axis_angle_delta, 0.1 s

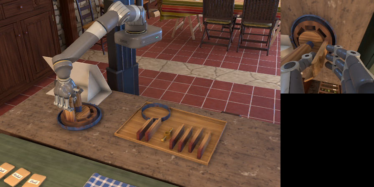R 181 -648 153, -21 8 -98, 34 -93 -15, 28, tips 0 -47 176, 30 4 174, 0 4 174, -30 4 174. Base. Camera 1410 -1296 957, -62 61 -49, 71 71 -2

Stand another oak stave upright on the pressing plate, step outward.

position: 0.2 0.1 2.8; gripper: 2.7; thumb: 0.0 0.0 0.0; index: 0.0 0.1 0.1; middle: 0.0 0.0 -0.1; ring: 0.0 0.0 0.1
base: 0.0 0.0 0.0
